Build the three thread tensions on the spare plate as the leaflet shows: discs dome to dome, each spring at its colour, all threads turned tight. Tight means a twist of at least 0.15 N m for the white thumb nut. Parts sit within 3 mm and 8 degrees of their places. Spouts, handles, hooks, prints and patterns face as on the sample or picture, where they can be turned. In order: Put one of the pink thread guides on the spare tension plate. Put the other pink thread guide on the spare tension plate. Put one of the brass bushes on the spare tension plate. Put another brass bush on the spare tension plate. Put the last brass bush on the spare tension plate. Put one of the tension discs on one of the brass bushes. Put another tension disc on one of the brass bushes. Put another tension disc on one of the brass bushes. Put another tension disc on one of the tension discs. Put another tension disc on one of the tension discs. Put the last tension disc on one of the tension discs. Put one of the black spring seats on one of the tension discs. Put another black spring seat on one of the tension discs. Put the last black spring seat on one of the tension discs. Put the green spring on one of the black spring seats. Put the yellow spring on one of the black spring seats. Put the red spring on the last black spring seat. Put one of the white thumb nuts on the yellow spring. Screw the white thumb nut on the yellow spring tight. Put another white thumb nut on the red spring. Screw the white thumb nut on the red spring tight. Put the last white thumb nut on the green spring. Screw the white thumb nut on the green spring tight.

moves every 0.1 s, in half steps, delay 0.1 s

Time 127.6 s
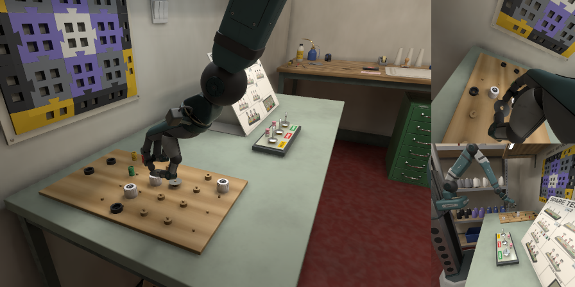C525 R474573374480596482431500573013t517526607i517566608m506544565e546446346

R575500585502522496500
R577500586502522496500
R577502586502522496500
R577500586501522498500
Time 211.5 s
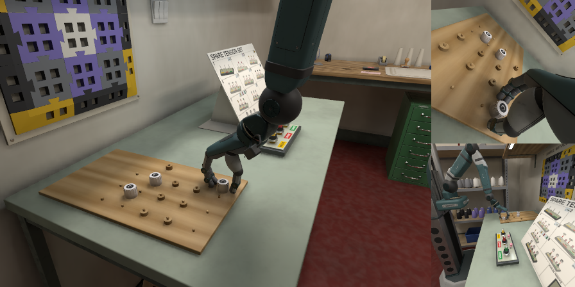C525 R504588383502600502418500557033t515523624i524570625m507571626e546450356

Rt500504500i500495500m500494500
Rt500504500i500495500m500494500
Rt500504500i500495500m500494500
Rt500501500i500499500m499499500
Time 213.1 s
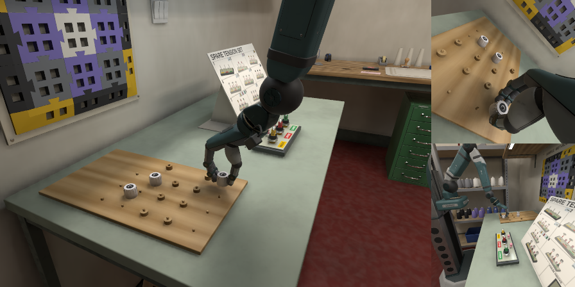C525 R504579384502600502418500557021t515528624i524564625m506564625e555441351

R542440563500520500500
R554468582500524500500
R559488590500526500500
R564500594501526498500
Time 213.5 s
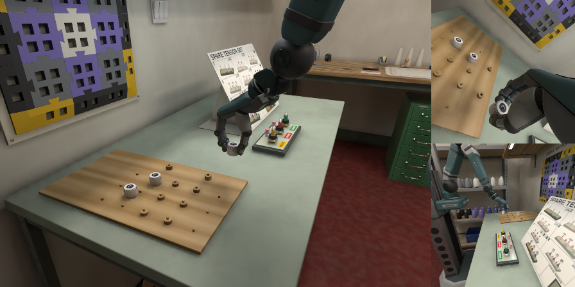C525 R513568397501600502427500568020t515528624i524564625m506564625e564437352

R564502597501526498500
R564500597500526500500
R565500595500526500500
R565500595500524500500
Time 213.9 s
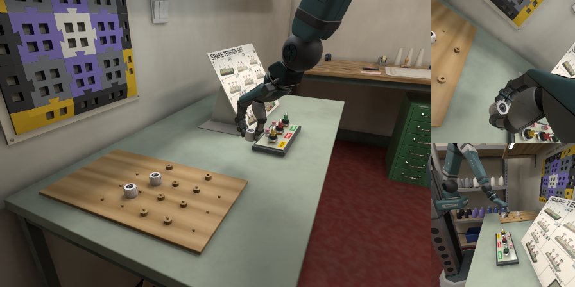C525 R525568416502600501441500581020t515528624i524564625m506564625e569439360

R565500595501522498500
R564502594501522498500
R561502586502520501500
R547502565502514501500
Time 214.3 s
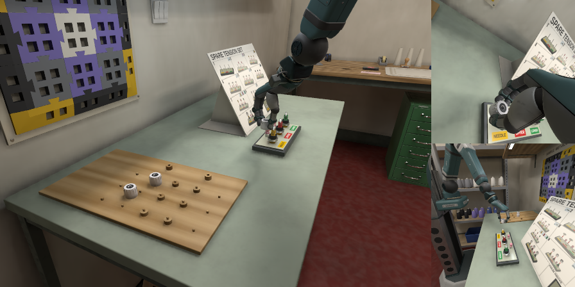C525 R538568435502600500455501589020t515528624i524564625m506564625e574442368

R531502541501508498500
R515502519
hold
R504500502
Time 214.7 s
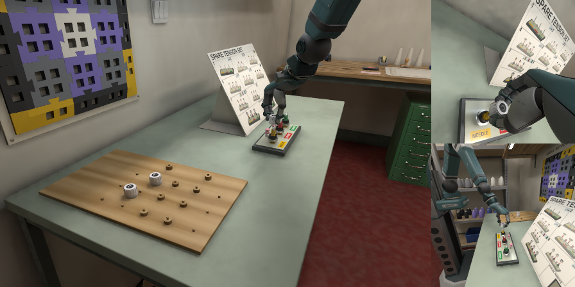C525 R543569443503600500460501592020t515528624i524564625m506564625e575444370

hold
hold
hold
R500506500
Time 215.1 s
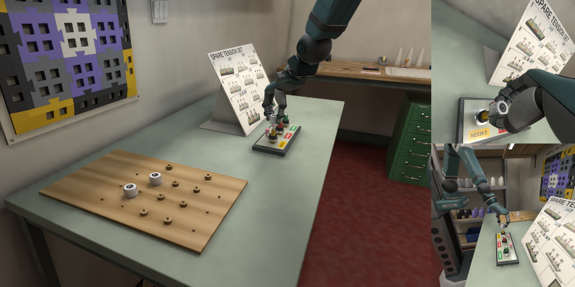C525 R543569443503600501460501592020t515528624i524564625m506564625e575444370

R501510498t500513496m500494498
R500514500
R500516500
R500516500
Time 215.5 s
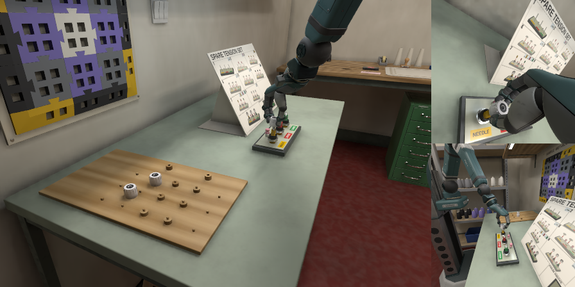C525 R543571443503600501460501592020t515528624i524564625m507564625e575445372

R500512500501502503500
R500508500499510506500
R502502501496518512500
R503502499494522515500
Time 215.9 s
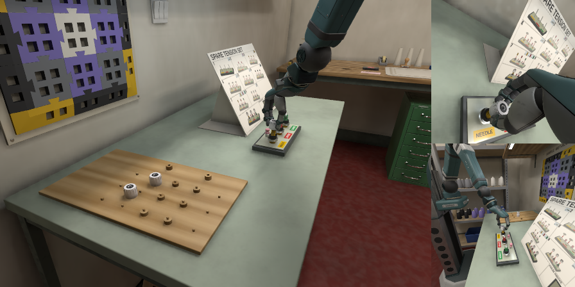C525 R543573443499600500466500594020t514528624i524563625m507564625e574446373

R503502499494522515500
R504502500496522516500
R503502499497522514500t502510498i499495499m500495499
R503502499497514510500t501503500i500498500m500498500
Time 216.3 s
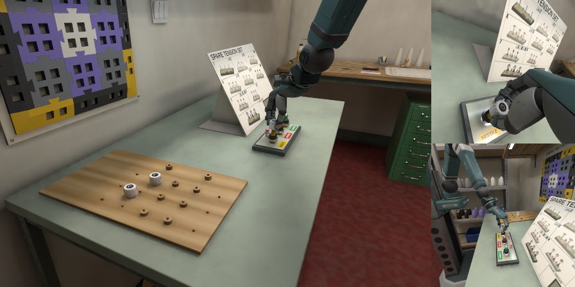C525 R544573443487599498482500598021t514528624i524564625m507565625e575446373

Rt500499500i500501500m500501500
Rt500497500i500503500m500503500
Rt500495500i500505500m500505500
Rt501493500i500508500m500508500
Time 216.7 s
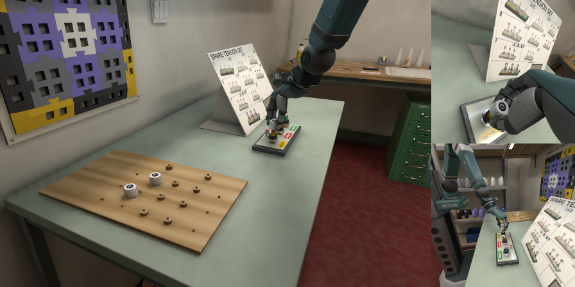C525 R544573443486599497484500599027t514525624i524567626m507568626e575446373

Rt501496500m500505500
Ri500503500
R499500502498498499500t501500500
R496500503493492492500
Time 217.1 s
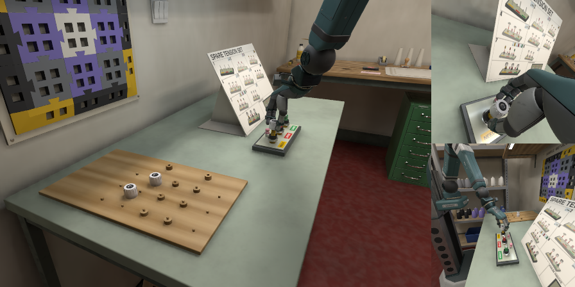C525 R544573443486599497484501599037t514521624i524573626m507573626e575447373

R495500504486484484500
R495498504481480481500
R495500504481480481500
R495500504481480481500
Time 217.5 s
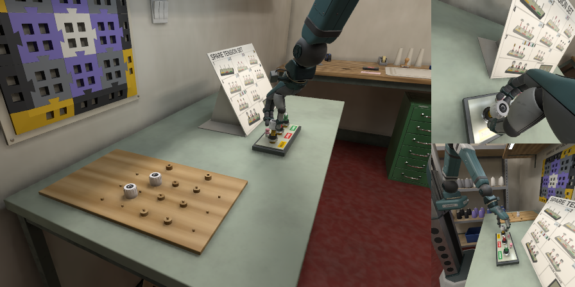C525 R543573443500599484472515595036t515521624i524572626m507573626e574448374

R496500503482480484500
R497498501488486489500
hold
R500500500
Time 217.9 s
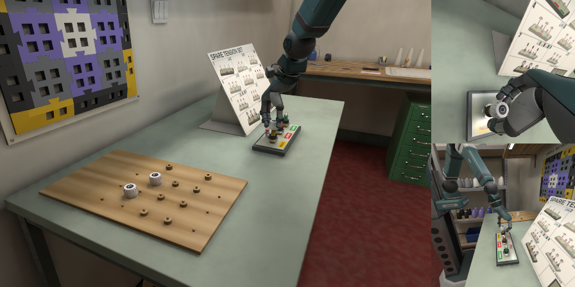C525 R543573443510597476465526590036t515521624i524572626m507573626e573449376

hold
hold
hold
R489504508
R480510517500498500500
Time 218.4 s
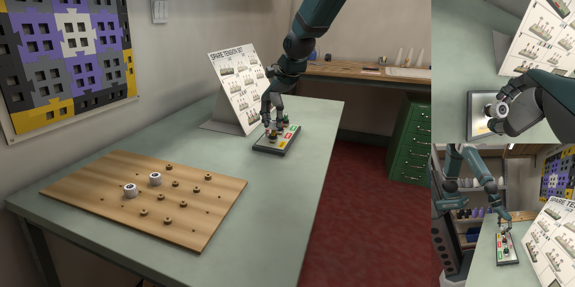C525 R542573444509597476465526590036t515521624i524572626m507573626e573450377

R474508520500496500500
R475502521500496500500
R479502523t501507500
R486500527t499510500
